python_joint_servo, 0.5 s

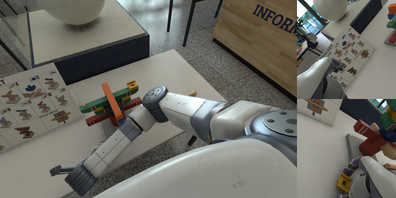R joints 52 -2 -108 96 25 -107 136, 356 68 761, 0 0 -100, 87 -50 0, 52, tips 15 13 124, 24 80 125, 7 80 125, -10 40 66, -21 39 60. L joints 93 95 -92 130 -101 55 -161, 430 350 1044, 0 0 -100, -94 34 0, 96, tips 15 12 123, 21 -106 124, 4 -106 125, -13 -107 122, -28 -104 102. Torso joints 735. Base. Camera 114 -34 1436, 51 -27 -82, -47 -88 0
right.servo_j([0.914, -0.027, -1.891, 1.669, 0.429, -1.872, 2.366])
right.gripper.move(0.052)
right.move_thumb(0.015, 0.013, 0.124)
right.move_index(0.024, 0.080, 0.125)
right.move_middle(0.007, 0.080, 0.125)
right.move_ring(-0.010, 0.040, 0.066)
right.move_little(-0.021, 0.039, 0.060)
left.servo_j([1.629, 1.652, -1.613, 2.261, -1.761, 0.965, -2.817])
left.gripper.move(0.096)
left.move_thumb(0.015, 0.012, 0.123)
left.move_index(0.021, -0.106, 0.124)
left.move_middle(0.004, -0.106, 0.125)
left.move_ring(-0.013, -0.107, 0.122)
left.move_little(-0.028, -0.104, 0.102)
torso.move(0.735)
base.move(0.000, 0.000, 0.000)

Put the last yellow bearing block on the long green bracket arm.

right.servo_j([0.912, -0.027, -1.892, 1.668, 0.426, -1.870, 2.365])
right.gripper.move(0.039)
right.move_thumb(0.015, 0.016, 0.125)
right.move_index(0.024, 0.077, 0.125)
right.move_middle(0.006, 0.076, 0.125)
right.move_little(-0.022, 0.039, 0.060)
